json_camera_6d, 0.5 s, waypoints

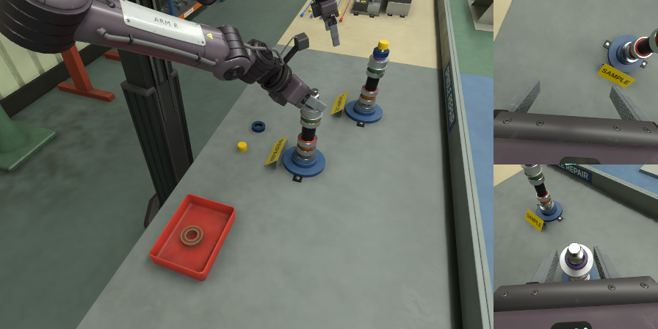R 159 -156 777, 71 22 67, 41 64 -65, 55. L 280 -429 1063, 36 65 67, 2 71 -70, 110. Base. Camera 1477, -1 -70 -71
{"right": {"position": [0.159, -0.156, 0.777], "rotation": [0.574, -0.734, -0.362, 0.414, 0.642, -0.646], "gripper": 0.055}, "left": {"position": [0.280, -0.429, 1.063], "rotation": [0.934, -0.264, -0.240, 0.019, 0.710, -0.704], "gripper": 0.110}, "base": [0.000, 0.000, 0.000]}

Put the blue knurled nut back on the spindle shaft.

{"right": {"position": [0.100, -0.144, 0.777], "rotation": [0.633, -0.757, -0.164, 0.544, 0.585, -0.601], "gripper": 0.063}, "left": {"position": [0.280, -0.429, 1.063], "rotation": [0.935, -0.263, -0.240, 0.019, 0.710, -0.704], "gripper": 0.110}, "base": [0.000, 0.000, 0.000]}
